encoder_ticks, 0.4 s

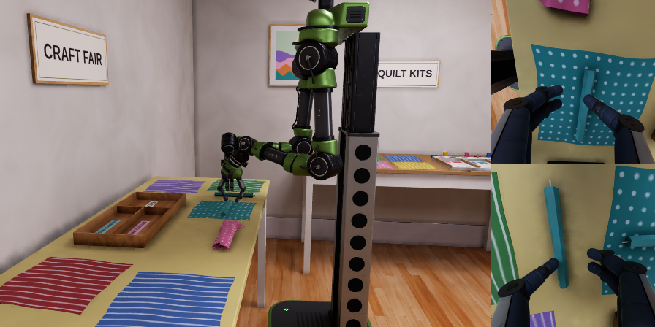R joints -14 -3 104 -41 -107 -86, 434 -203 858, 0 0 -100, 1 100 0, 42, tips 0 -30 146, 12 29 147, -12 29 147. L joints -33 -13 116 -20 -68 -149, 401 56 872, 0 -1 -100, 100 -6 0, 31, tips 0 24 145, 12 -24 146, -12 -24 146. Torso joints 689. Base. Camera 229 1702 1326, 7 -98 -18, -100 -7 1
1887,2017,3226,1584,827,1072,42,0,-30,146,12,29,147,-12,29,147,1676,1901,3364,1823,1280,355,31,0,24,145,12,-24,146,-12,-24,146,689,0,0,2048

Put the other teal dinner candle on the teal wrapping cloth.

1923,1986,3247,1585,852,1055,42,0,-30,145,12,29,147,-12,29,147,1783,1798,3460,1886,1315,253,31,0,24,145,12,-23,146,-12,-24,146,689,0,0,2048
